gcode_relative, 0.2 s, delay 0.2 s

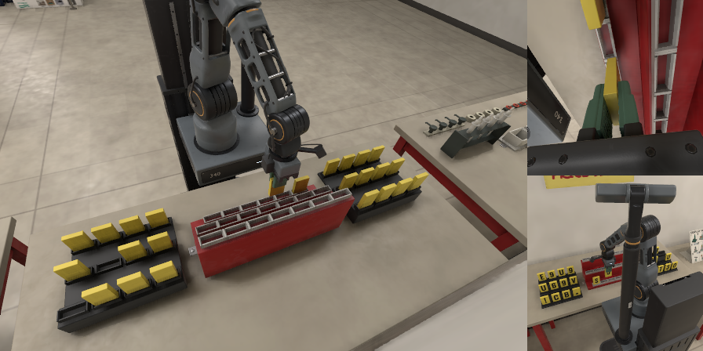R 357 81 125, 0 -1 -100, 100 -4 1, 11. Base. Camera 730 -173 658, -57 32 -76, 42 91 6

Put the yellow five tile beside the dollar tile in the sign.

G91 G1 X-0.4 Y1.9 Z-1.3 A0.3 B-0.4 C0.0 S0.1
